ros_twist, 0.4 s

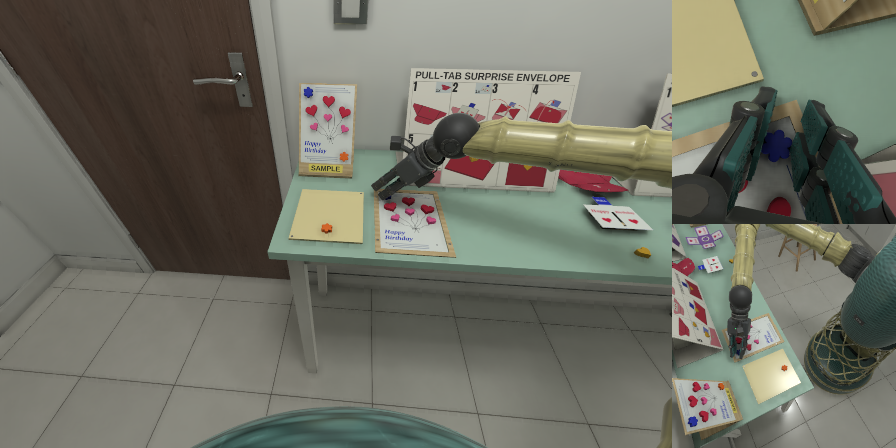R 742 -169 33, 41 44 -80, 74 -68 0, 25. Camera 133 -5 475, 73 -4 -68, -5 -100 0

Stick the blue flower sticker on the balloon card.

twist: {linear: {x: 0.001, y: 0.000, z: -0.003}, angular: {x: 0.00, y: 0.00, z: 0.00}}
gripper: {position: 0.035}
